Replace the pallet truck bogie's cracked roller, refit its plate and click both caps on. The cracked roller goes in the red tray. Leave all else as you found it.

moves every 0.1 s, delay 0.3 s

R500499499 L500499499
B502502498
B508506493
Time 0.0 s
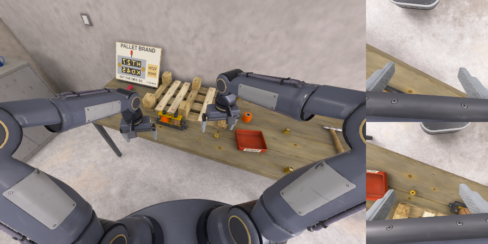C550 R541621341500600500401500490110e577538275 L458636337500600500401500490110e430540274

B516513487
B524519480
B532525474
B539529468
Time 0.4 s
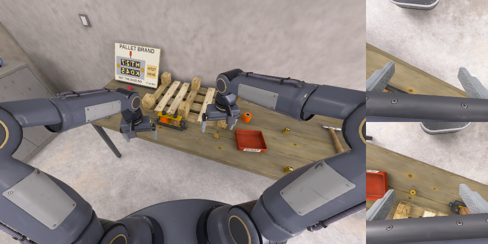C549 R541621341500600500401500490110e577538276 L458636338500600500401500490110e430540274

B543532464
B547536460
B551539457
B555541455
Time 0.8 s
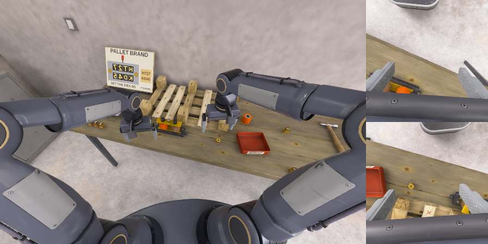C550 R541621341500600500401500490110e578538275 L458636338500600500401500490110e432540272

B554540456
B553539456
B553539456
B549537460
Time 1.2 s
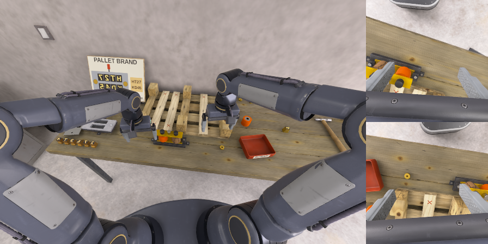C550 R541621341500600500401500490110e579538274 L458636337500600500401500490110e433540271

B545535462
B539530467
B532524473
L502499498 B525519479
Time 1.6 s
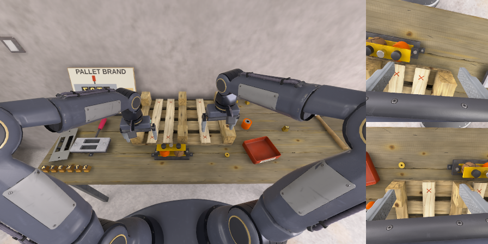C550 R541621341500600500401500490110e579538274 L458636337500600500401500490110e432540271

B517514485
B510508492
hold
hold
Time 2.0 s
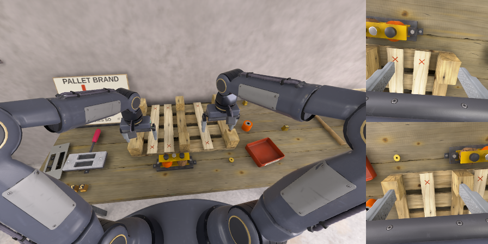C550 R541621340500600500401500490110e578537274 L458636337500600500401500490110e431540272

hold
hold
hold
R497501492500494500500 L506502497500507500460
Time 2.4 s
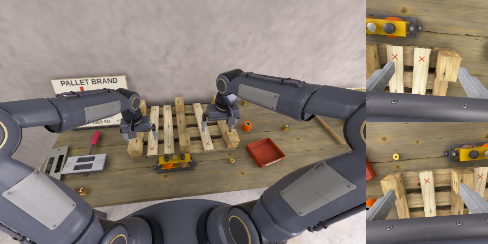C550 R541621340500600500401500490110e577537275 L458636337500600500401500490110e430540274

R494503485500487500500 L513504493500513500460
R492504481500483500500 L518505491500517500460
R492505481500482500500 L518506492500518500500
R492505481500482500500 L518506492500518500500
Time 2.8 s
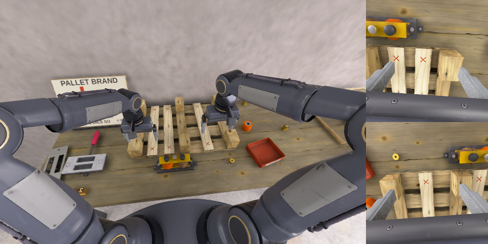C550 R540622338500600500401500484110e577537275 L460637337500600500400500497110e430540275

R492505481500482500500 L517506492500518500471
R492505481501482500500 L518506492500518500500
R492505481500482500500 L518506492500517500500
R492505481500482500500 L518506492500517499500
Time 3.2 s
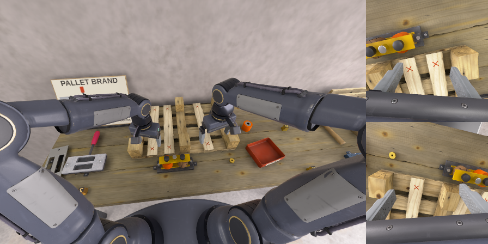C550 R537624331500600500409500458110e578537271 L468639333500600500403500523074e432540277

R491505481500482500500 L517506492500518499500
R492505481500483500500 L517506492500518500500
R492505481500483500500 L517506492501518500500
R492505481500484500500 L517506492501517500500
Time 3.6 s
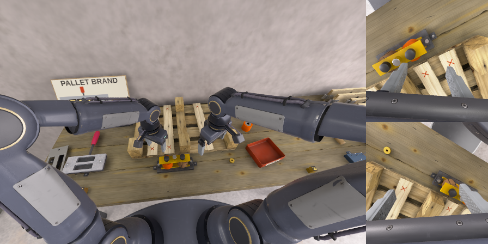C550 R533627323500600500424500435110e578537268 L475642330500600499412500548066e434541279

R493503484500486500500 L514505493500514500500
R496502491500492500500 L508502496500508500500
hold
hold
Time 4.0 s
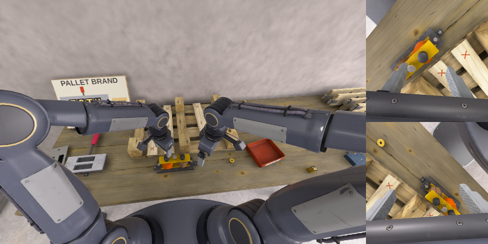C550 R530629315500600501443501418110e579536265 L483645327500600500428500569066e436542283

R500499499
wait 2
R500499498
R500499498500499500500 L500499499
hold
R500499499
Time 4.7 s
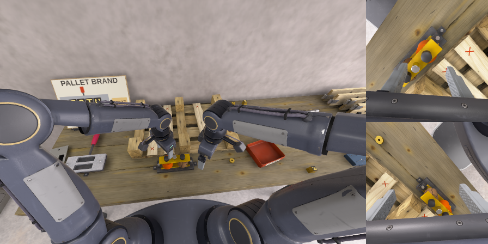C550 R529630314500600500446501416110e579536264 L484646327500600500431500572066e437542284

hold
hold
L500508498500500500480
L500518498
L500528499
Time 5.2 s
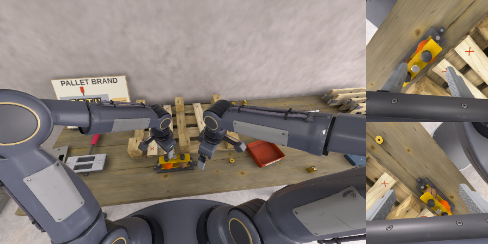C550 R529629314500600500447500415110e579536264 L484646327500600500431500572066e437542283

L500533499
L500528499
L500519499
L500512499
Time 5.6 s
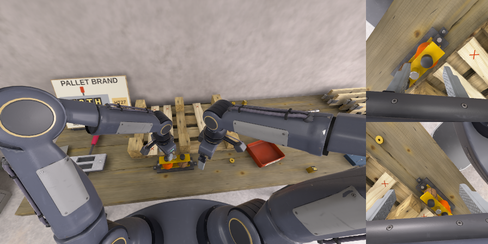C550 R529629314500600500447501415110e579536264 L484655327500600500431500572048e439544288

L499507499
L500503499
hold
hold
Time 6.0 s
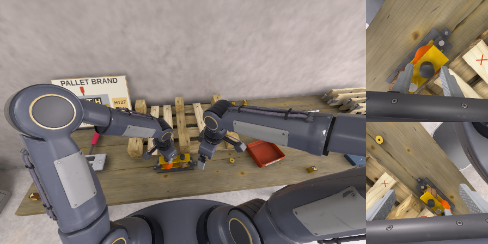C550 R529629314500600500447501415110e579536264 L484663327500600500431500572046e442547293

L500499499500500500460
L500499499500500500460
L500499499500500500460
hold
L500499500500500500466
hold
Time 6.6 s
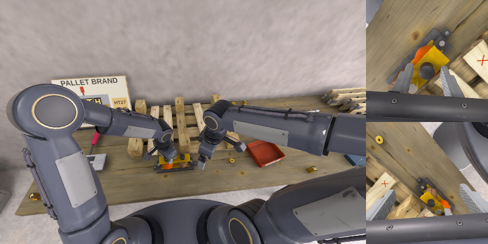C550 R529629314500600500447500415110e579536264 L484663327500600500431500572046e442548294

hold
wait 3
L500493499
L500486499
L499477498
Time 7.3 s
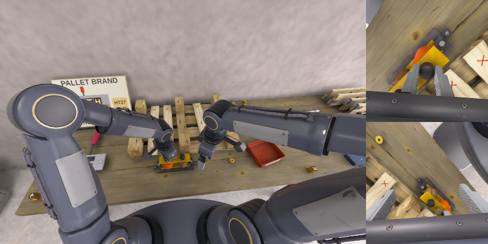C550 R529629314500600500447501415110e579536264 L484663327500600500431500572026e442548294

R499500499500500500460 L495478496
R493505503500500500460 L485482488
R485512508500500500460 L473487479
R476520513500500500460 L463494472
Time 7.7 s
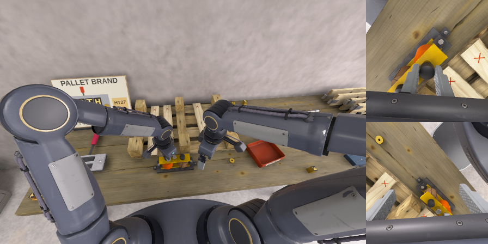C550 R529629314500600500447500415110e579536264 L484658327500600500431500572026e440546291

R469526516500500500460 L458500467
R466529518500500500471 L457507466
R466531519 L459514467
R469532518 L468528475
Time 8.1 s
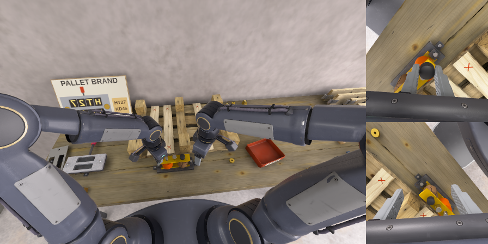C550 R523635318500600500447500415075e575537274 L473653319500600500431500572026e432541279

R472535516501501501500 L479541483
R482535511 L490549492
R492533505 L497550496
R499523500 L501540498
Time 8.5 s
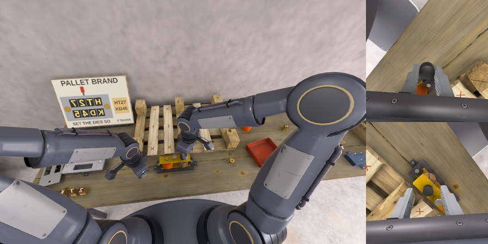C550 R511646325501600500447500415046e562542295 L458657307500600500431500572026e426539269

R501512498 L501527499
R501504498 L501517499
R500501499 L500511499
L500505500
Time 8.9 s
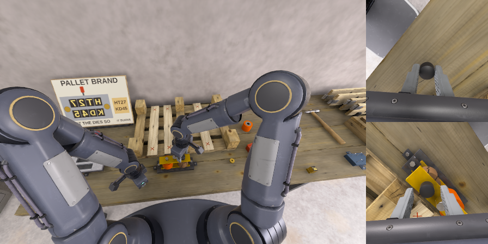C550 R504661329500600500446500416046e554547305 L454679303500600499431501572026e434547290

L500502500
hold
hold
L500500499
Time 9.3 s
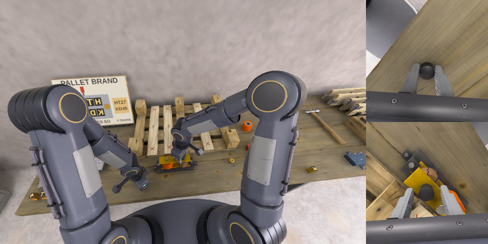C550 R504663328500600500446500416046e553548306 L454686303500600500431500572026e441550297

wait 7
R501500499500500500460 L500500499500500500521
R501500499500500500460
R500499500500500500460
R500499500500500500463
hold
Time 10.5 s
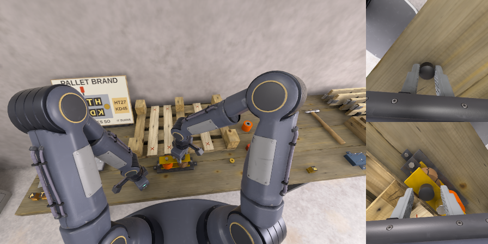C550 R504663329500600500446500416046e553548306 L454686303500600500431500572026e441550297

hold
hold
R500496499 L501493500
R500489499 L501484500
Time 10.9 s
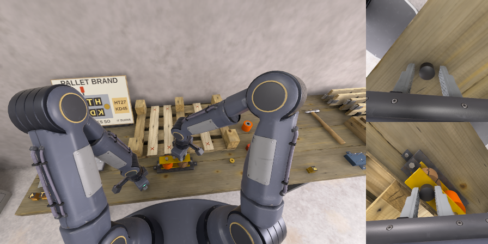C550 R504663329500600500446500416025e553548306 L454686303500600500431500572047e441550297

R500481499 L500471499
R501475498 L500457499
R511479494 L502451501
R524484487 L506450503500500500493
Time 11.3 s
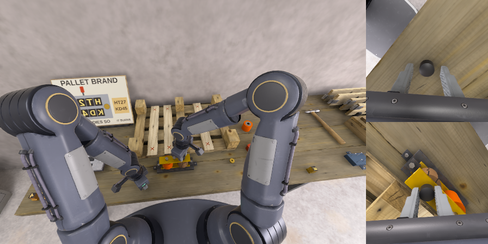C550 R504662328500600500446500416025e554547305 L454683303500600500431500572047e436548293

R536491481 L517457508
R545498477 L530467516
R548505476 L539480523
R548511476 L544491526
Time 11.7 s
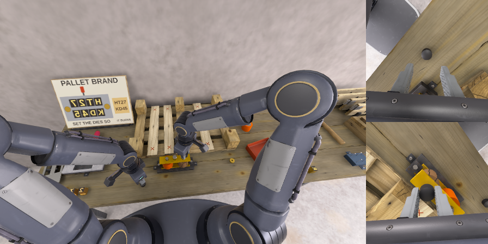C550 R509653326500600500446500416025e561543297 L455663304500600500431500572047e425540271

R541523480 L545498526
R528537485 L544500526
R516547491 L543501526
R506550496 L541503524
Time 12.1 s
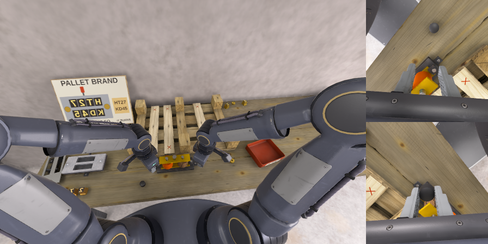C550 R529655316500600500446500416025e572539285 L470653314499600500431500572040e430540275

R501544498 L532511518
R499532498 L517522510
R499521498 L507523503
R499513499 L502517500
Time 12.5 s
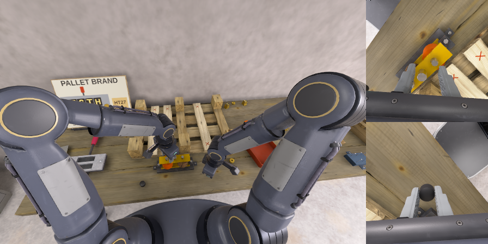C550 R537671312500600500446500416025e567545298 L487654324499600500431500572040e441545290

R500507500 L500508499
L499503499
hold
hold
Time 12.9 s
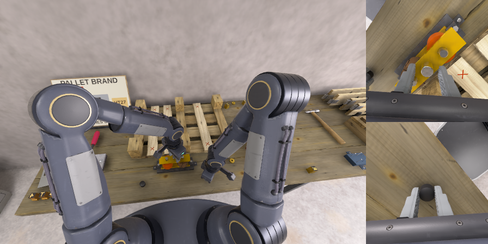C550 R537685312500600500446500416025e553550308 L494663328499600500431500572040e448549297

R500500499 L500499499
hold
hold
hold
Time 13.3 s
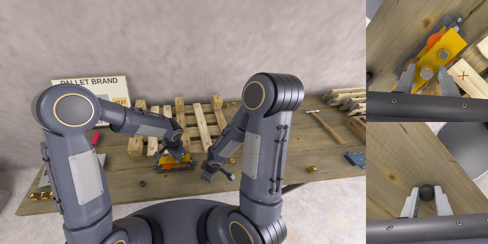C550 R537686312500600500446500416025e552550309 L494664328500600500431500572040e448549297

hold
R500500499500500500521 L500499499500500500461
hold
hold
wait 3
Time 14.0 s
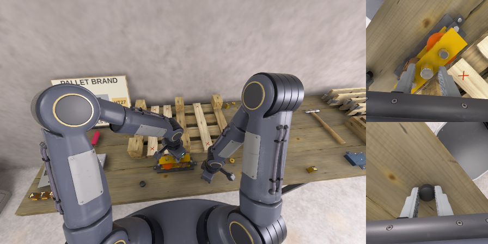C550 R537686312500600500446500416033e552550309 L494663328500600500431500572040e448549297

hold
hold
R500495500 L500497499
R499485500 L500490499
R500473499500500500534 L500483499
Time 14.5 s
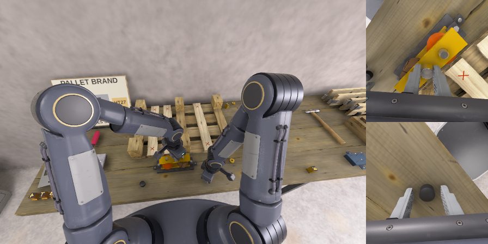C550 R537686312500600500446500416046e552550309 L494663328500600500431500572020e448549297

R500460499 L500479499
R498452500 L495478498
R493450502 L486477496
R482457507 L473481494
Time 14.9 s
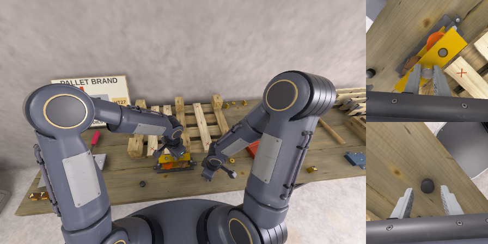C550 R537677312500600500446500416046e561547303 L494659327500600500431500572020e447548295

R468470514 L458490491
R458484520 L449497489
R453494523 L446499488
R454500522 L447498488
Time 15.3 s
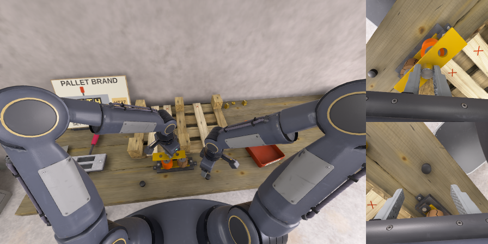C550 R532658315500600500446500416080e573540285 L486651326500600500431500572020e440544288

R456503520 L449498488500500500500
R464511517 L454499489
R479527510 L465499491
R491535505 L479498494
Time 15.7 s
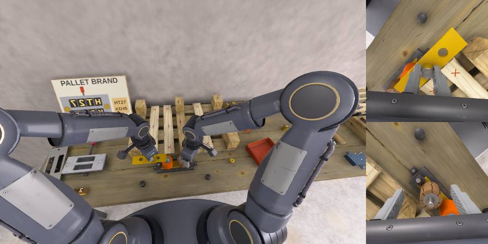C550 R513656324500600500446500416080e564542295 L463651321500600500431500572020e428541276

R498531501 L492498498
R501523499
R502515499
R501507499
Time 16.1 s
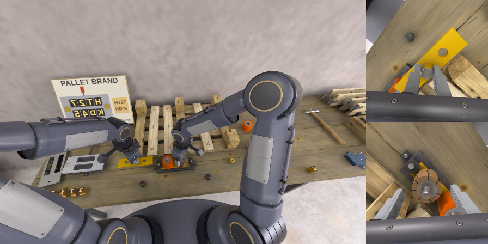C550 R504667329500600500446500416080e553549307 L450651318500600500431500572020e423540267

L501498499
R501500499
R501500499500500500460
R501500499500500500460
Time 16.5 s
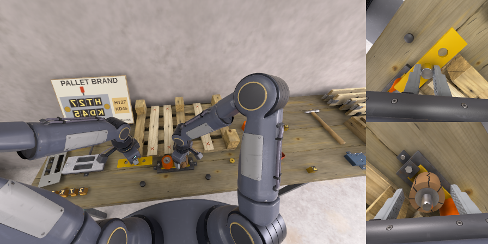C550 R504673329500600500446500416080e549552311 L450651318500600500431500572020e423540267

R500499499500500500460
hold
R500499499500499500460
R501500499500500500460
R501500499500500500490
R501500499500500500490
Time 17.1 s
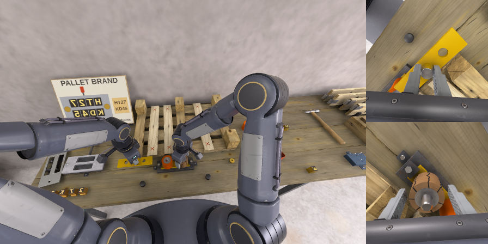C550 R504673329500600500446500416064e549552311 L450651318500600500431500572020e423540267

R501500499501500500490
hold
R501500499500500500500
hold
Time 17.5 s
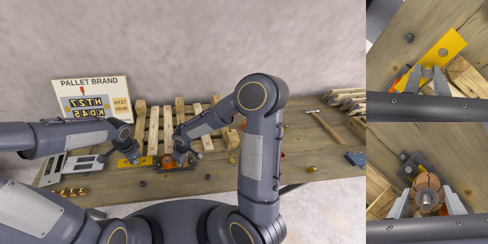C550 R504673329500600500447500415054e549552311 L450651318500600500431500572020e423540267

hold
hold
hold
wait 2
L502498499
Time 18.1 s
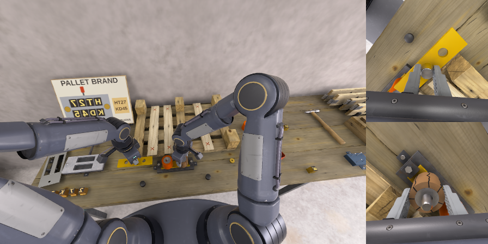C550 R504673329500600500447500415054e549552311 L450651318500600500431500572020e423540267

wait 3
R501493499
R501484499
R500470500
R500459500
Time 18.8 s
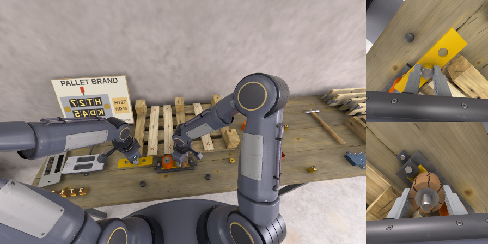C550 R504673329500600500447500415054e549552311 L450651318500600500431500572020e423540267

R502453500
R506452500
R519466502
R533482504
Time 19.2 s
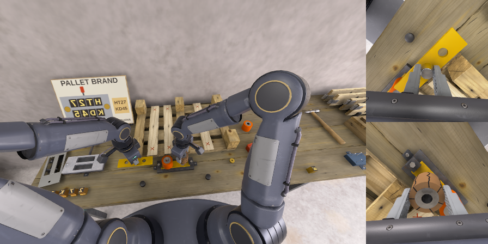C550 R504659329500600500447500415054e554547305 L450651318500600500431500572020e423540266

R545493506
R551497506
R553498507
R553498507
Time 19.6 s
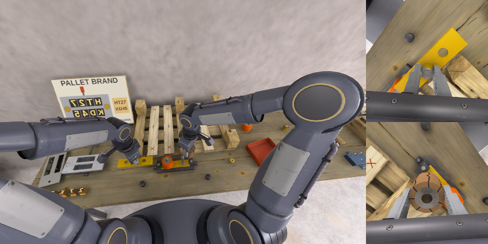C550 R514647330500600500447500415054e565542295 L450651318500600500431500572020e423540267

R552498507
R552498507
R552498506
R553498506
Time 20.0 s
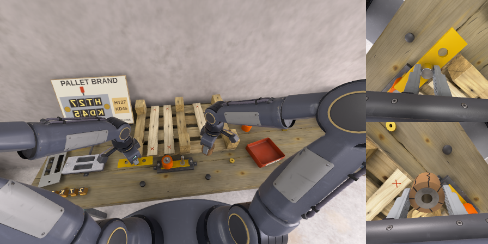C550 R537647333500600500447500415054e575540286 L450651318500600500431500572020e423540267

R553498507
R552498507
R552498507
R552498506
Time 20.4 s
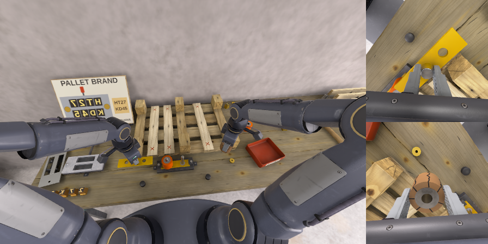C550 R560647337499600500447500415054e581540279 L450651318500600500431500572020e423540267

R552498506
R553499507
R551499507
R552499506
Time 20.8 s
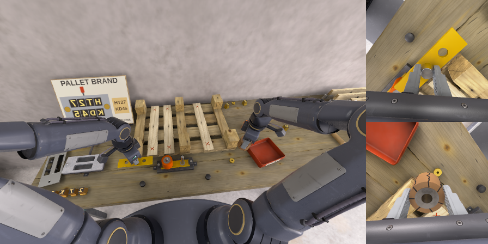C550 R583647340500600500447500415054e584541277 L450651318500600500431500572020e423540267

R551503506
R548511506
R535525505
R523536502
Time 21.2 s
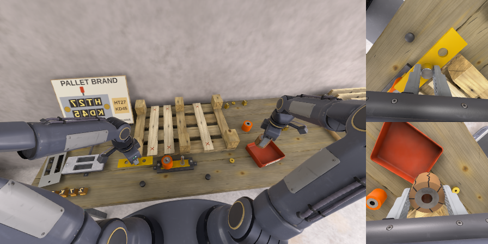C550 R605647343500600500447500415054e588544280 L450651318500600500431500572020e423540267

R510533500
R502524499
R498510499
R498501499
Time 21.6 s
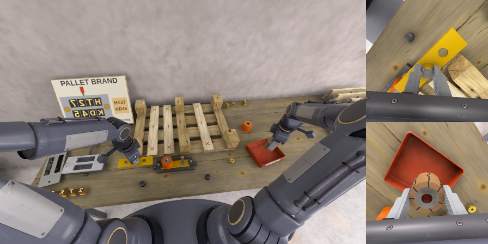C550 R619660345500600500447500415054e595551288 L450651318500600500431500572020e422540267

hold
hold
R499497500
hold
R499503499
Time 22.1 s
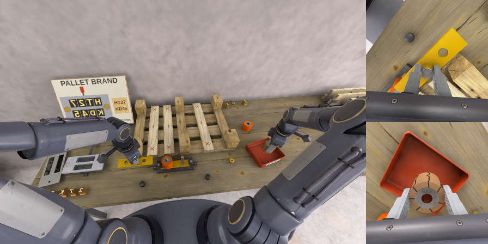C550 R620665345500600500447500415054e597554291 L450651318500600500431500572020e423540267

R500514499
R500522499
R500525499
R499521498
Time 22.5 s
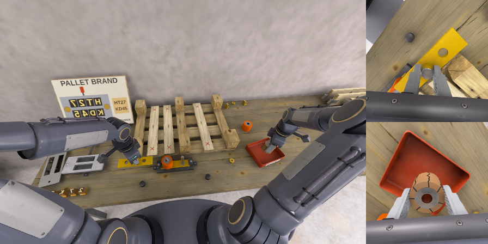C550 R620667345500600500447500415054e597554292 L450651318500600500431500572020e423540267

R499514498
R500506499
R500501499
hold
